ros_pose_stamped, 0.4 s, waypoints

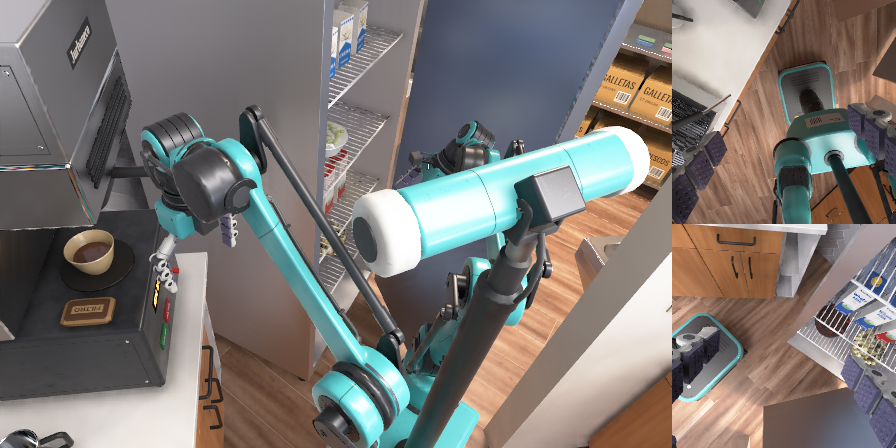R 309 -399 1320, 46 30 -84, 55 -83 0, 116. L 407 132 1493, 0 0 -100, 0 -100 0, 116. Camera -58 428 2136, 39 -58 -71, -79 -60 6
right_pose: {position: {x: 0.3089, y: -0.3992, z: 1.3201}, orientation: {x: -0.918, y: -0.276, z: -0.272, w: 0.079}}
right_gripper: {position: 0.1159}
left_pose: {position: {x: 0.4073, y: 0.1320, z: 1.4934}, orientation: {x: -1.000, y: 0.000, z: 0.001, w: 0.000}}
left_gripper: {position: 0.1160}

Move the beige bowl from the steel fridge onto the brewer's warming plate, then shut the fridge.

right_pose: {position: {x: 0.1533, y: -0.4651, z: 1.3332}, orientation: {x: -0.935, y: -0.251, z: -0.242, w: 0.063}}
left_pose: {position: {x: 0.4073, y: 0.1321, z: 1.4934}, orientation: {x: -1.000, y: 0.000, z: 0.000, w: 0.000}}
